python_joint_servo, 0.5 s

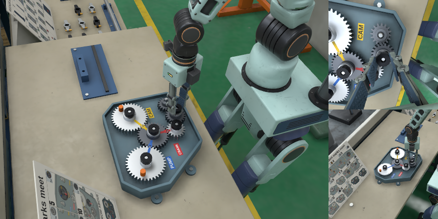R joints -12 9 -20 145 6 26 -127, 299 -32 101, 0 0 -100, -91 -41 1, 32. Torso joints 405. Base. Camera 605 551 828, -27 -60 -75, -94 34 7
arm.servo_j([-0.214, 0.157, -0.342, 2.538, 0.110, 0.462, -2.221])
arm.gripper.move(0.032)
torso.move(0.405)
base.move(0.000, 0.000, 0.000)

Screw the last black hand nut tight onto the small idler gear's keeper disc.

arm.gripper.move(0.046)
